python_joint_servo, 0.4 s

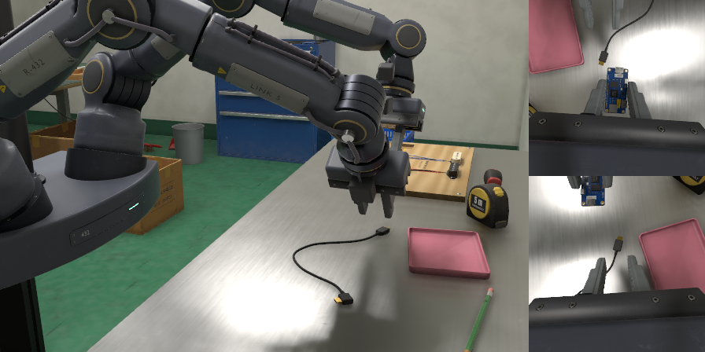R joints -15 65 -5 56 25 56 93, 631 60 862, 3 60 -80, 100 -6 0, 30. L joints -17 60 -48 56 45 83 61, 615 169 895, -5 -42 -91, -99 12 0, 29. Torso joints 462. Camera 782 -786 1179, -35 89 -30, 93 37 -1
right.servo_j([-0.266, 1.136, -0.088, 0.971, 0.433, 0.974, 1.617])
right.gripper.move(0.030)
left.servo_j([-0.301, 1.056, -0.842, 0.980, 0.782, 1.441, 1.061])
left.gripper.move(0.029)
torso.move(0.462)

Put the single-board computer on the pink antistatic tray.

right.servo_j([-0.192, 0.990, -0.097, 1.052, 0.420, 1.063, 1.560])
left.servo_j([-0.297, 1.177, -0.837, 0.770, 0.858, 1.383, 1.413])
left.gripper.move(0.000)
